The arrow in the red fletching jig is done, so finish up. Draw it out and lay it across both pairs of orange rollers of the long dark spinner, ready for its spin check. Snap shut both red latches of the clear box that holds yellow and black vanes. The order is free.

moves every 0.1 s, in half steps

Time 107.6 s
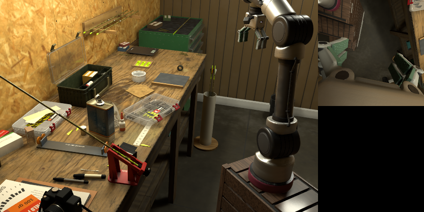C527 R611613634500600500454500589112

R504498499
R497502500
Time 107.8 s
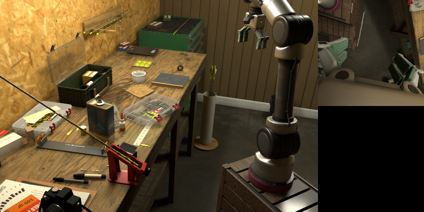C527 R611613634501600500454500589112

R486508500501498501497
R465522504504494504500
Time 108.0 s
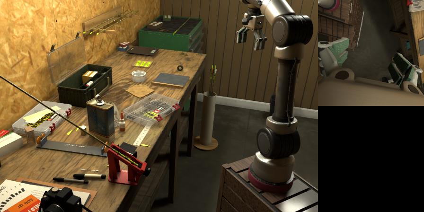C527 R610614634500600500454500589110

R445536504506490506496
R428548507507488507500
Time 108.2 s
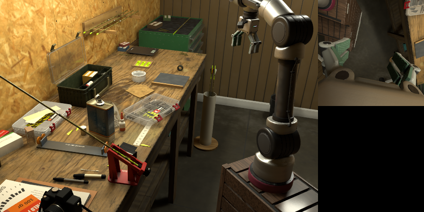C527 R602619635498600502450497586106

R417556510508488508496
R411560510510488510500
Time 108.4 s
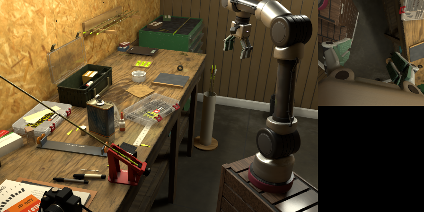C527 R593626636495600505446493584102

R408560510510486510497
R408560510510486510500
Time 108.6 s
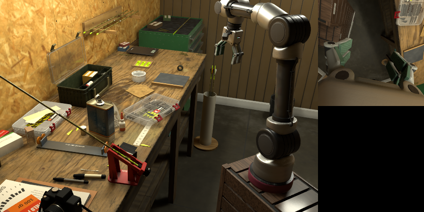C527 R583632637492599508442489581100

R410560511510486510497
R410560511510486510500
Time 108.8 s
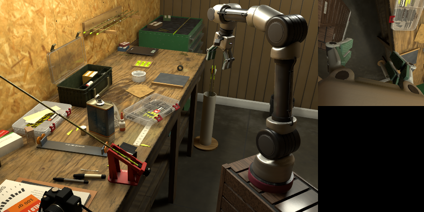C527 R573639639489599511439485577097

R408560510510486510496
R408560510511486511500
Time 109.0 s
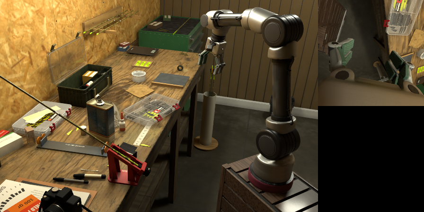C527 R566644640487598512436482575093

R410560511511486511497
R410558511510486510500
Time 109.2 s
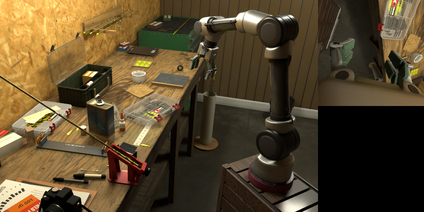C527 R554652641482597516432476570090

R410560511510486510497
R410560511510486510500
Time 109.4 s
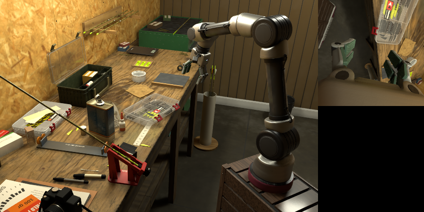C527 R544658642478596518430472565087

R410560511510486510500
R414566510510488510500
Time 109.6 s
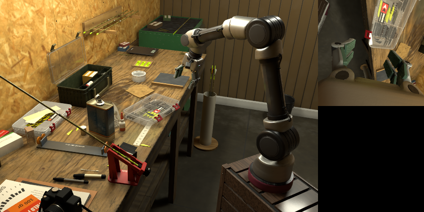C527 R537663643476595519428469562087

R424574511508488508500
R441582511507490507500
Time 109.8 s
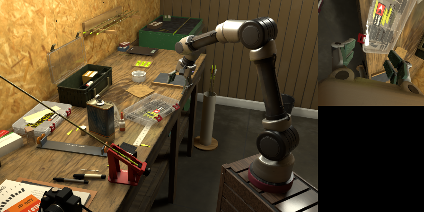C527 R527673645472594521426465557087

R458584511504494504497
R476568507503498503500
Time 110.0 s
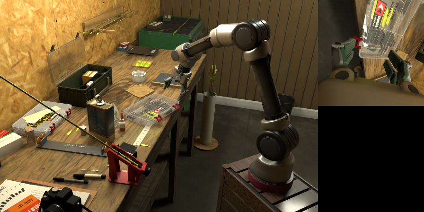C527 R522682646471593521425464556087

R490546504
R499522501
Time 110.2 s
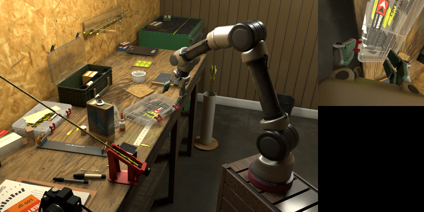C527 R521687646470593522425463555085

R500508500
hold
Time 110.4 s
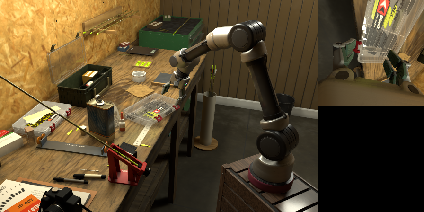C527 R521687646470593522425463555085

R503496500
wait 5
R504494499
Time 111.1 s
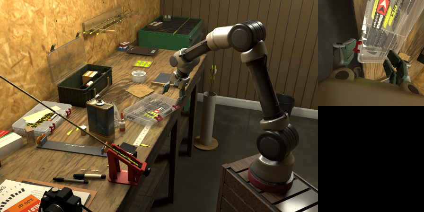C527 R521687646470593522425463555085

R506494497
hold
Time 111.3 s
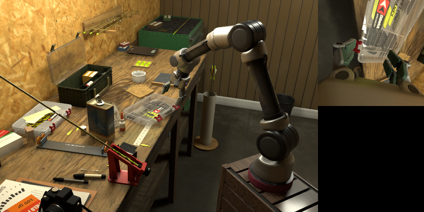C527 R521687646470593522425463555085

hold
hold
R501502501
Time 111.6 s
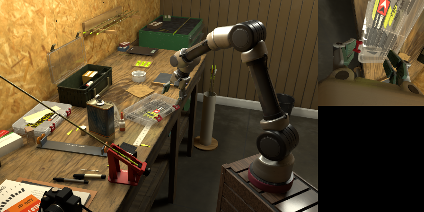C527 R522687646470593522425463555084

R501512501
R501528501501500501500
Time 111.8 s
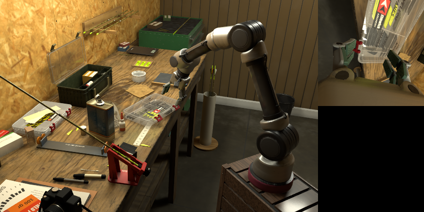C527 R521688646470593522425463555084

R503538500
R503538500
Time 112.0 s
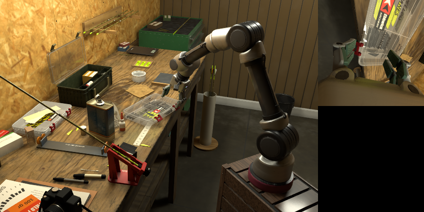C527 R521691647470593522426462555084

R503534500
R503526500
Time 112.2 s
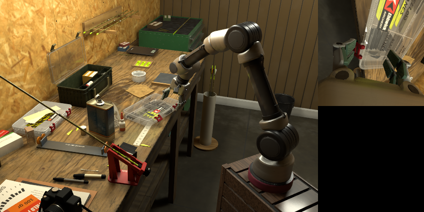C527 R521695647470593523426462555084

R501518499
R501506499
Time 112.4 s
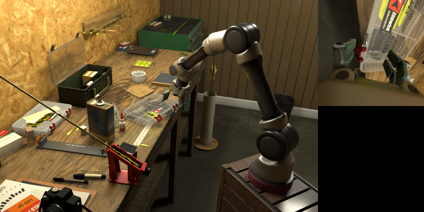C527 R521699647470593522426462555085

hold
hold
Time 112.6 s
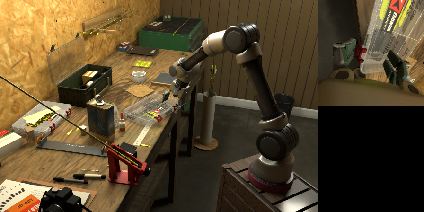C527 R521699647470593523426462555085

R504496499500500500486
hold
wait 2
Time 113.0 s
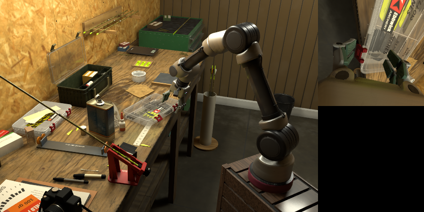C527 R521699647470593523426462555085

hold
hold
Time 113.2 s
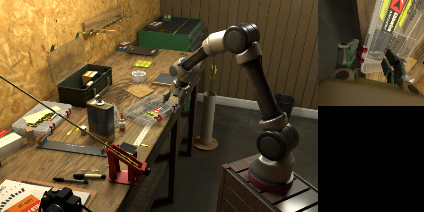C527 R521699647470593523426462555074

hold
hold
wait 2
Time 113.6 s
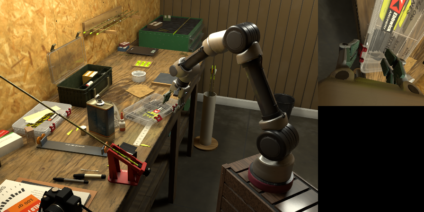C527 R521699647469592523426462555071

R506488497500500500513
R508472494
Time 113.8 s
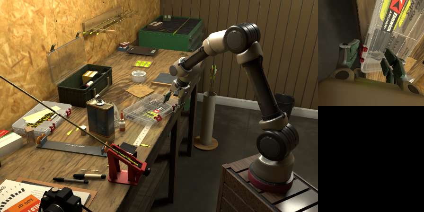C527 R521699647469593523426462555071

R503442489
R491424480
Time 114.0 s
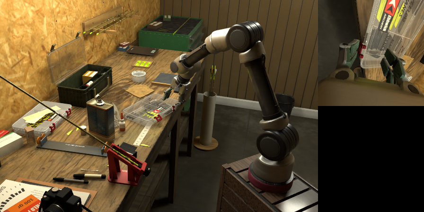C527 R522694646469592523426462555071

R467436453
R445466428
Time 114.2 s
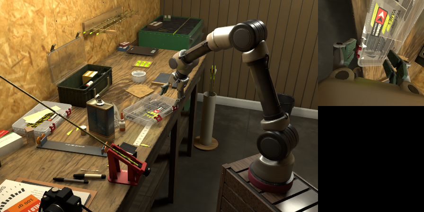C527 R517686640470593523426462555084

R432490412
R431500411
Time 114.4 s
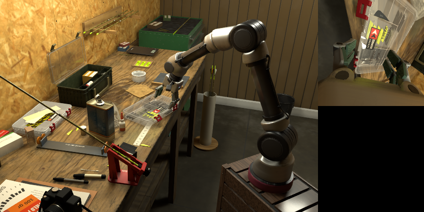C527 R510686631470593523426462555084

R436502414
R443502421499498501500
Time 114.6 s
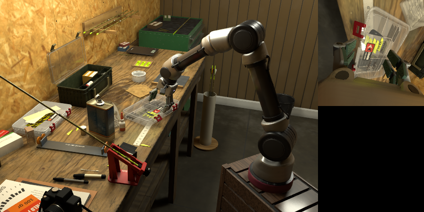C527 R503686622470593523426462555084

R459500442
R473500465
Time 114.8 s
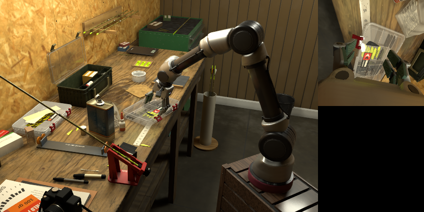C527 R499687617470593523425462555084

R490498484
hold
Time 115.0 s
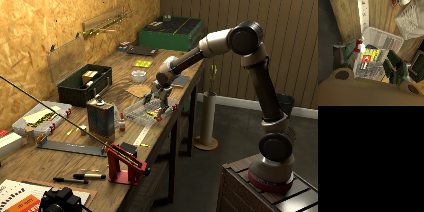C527 R498687615470593523425462555084

hold
R503496500
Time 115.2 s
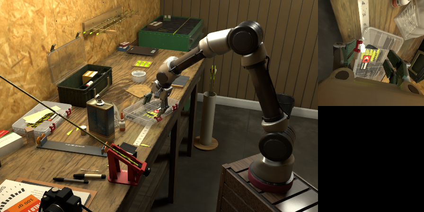C527 R498687615469593522425462555084

R503498500
R503504500
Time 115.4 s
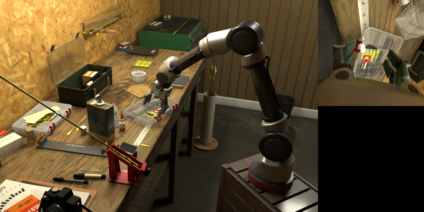C527 R498687615469593522425462555084

R503514500
R501526499500502500500
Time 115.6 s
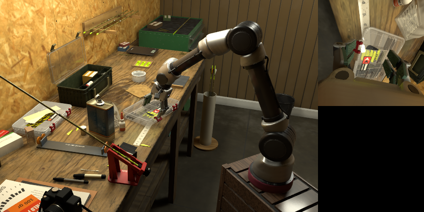C527 R498689615469593522425462555084

R501536499
R501538499
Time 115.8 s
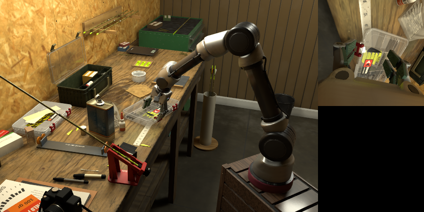C527 R498694615470593522426462556084

R503534500
R503526500500500500500
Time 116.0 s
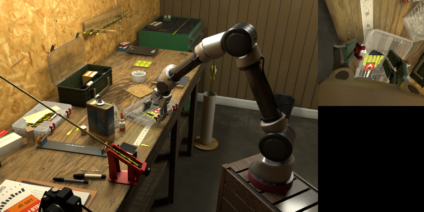C527 R498697616470593523426462556084

R504518499
R504508499
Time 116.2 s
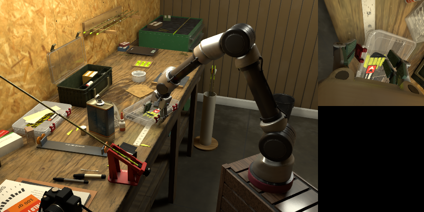C527 R498699615470593522426463556084

hold
hold
R501496499500500500487
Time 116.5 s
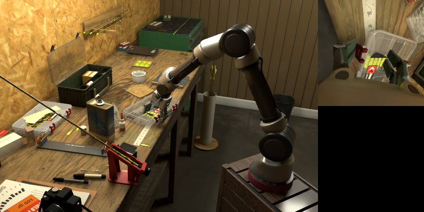C527 R498700615470593522426463556084

hold
hold
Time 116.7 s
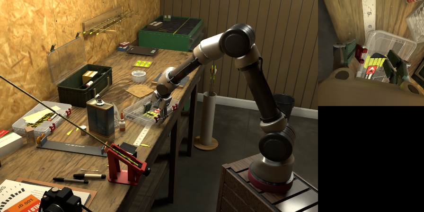C527 R498700615470593522426463556084

R503496500
hold
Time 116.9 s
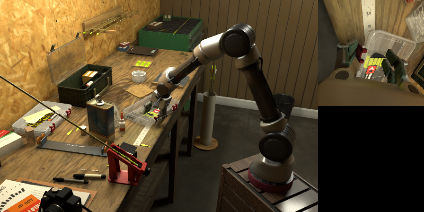C527 R498699616469592523426462555074

hold
hold
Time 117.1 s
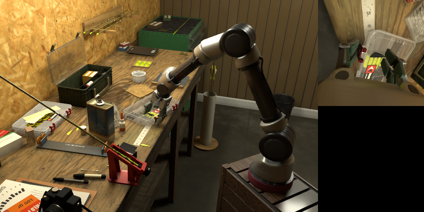C527 R498699616469592523426462555072

hold
R507488496499500499512
R510472493
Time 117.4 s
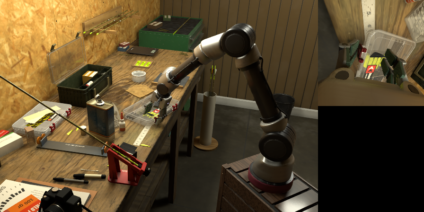C527 R498699615470593523426462555071

R508440494
R504416493500502500500
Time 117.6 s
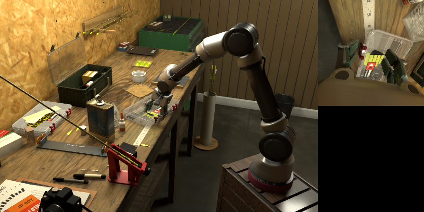C527 R499694615470593522426463555081

R493404473496508501500
R480414446492514503500
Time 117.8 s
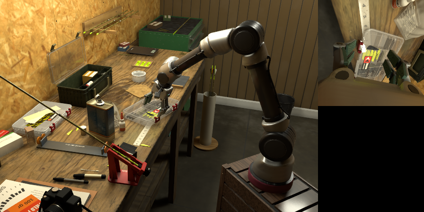C527 R498684613470593522427463557084

R469440418489520503500
R463466401487526504497
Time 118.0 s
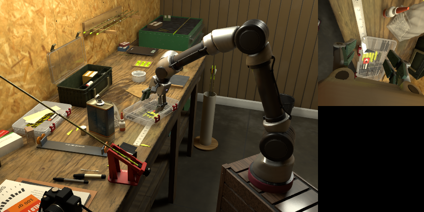C527 R495677605470593521432464564084

R459484391486528506500
R459490388486528506500
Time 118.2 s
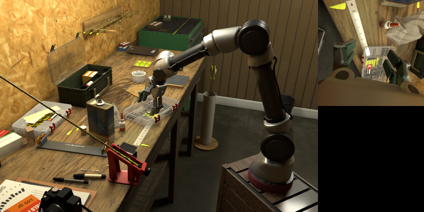C527 R492676597471594520437465570084

R457492390484528507500
R457492390484528507495
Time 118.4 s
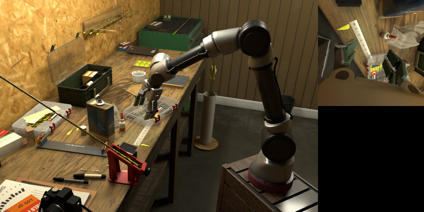C527 R486675583471594519448468579081

R455494393483530506500
R450494394483532506500
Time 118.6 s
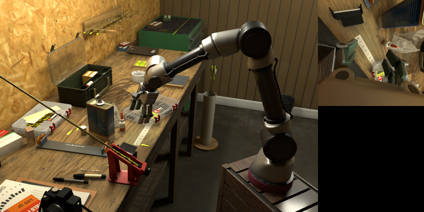C527 R481674572471594517458472586078

R442494400482532507500
R436492405482532507500
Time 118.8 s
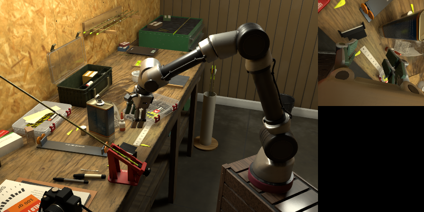C527 R475674561471594515469476592078

R429492418482534507500
R422494431482536507497
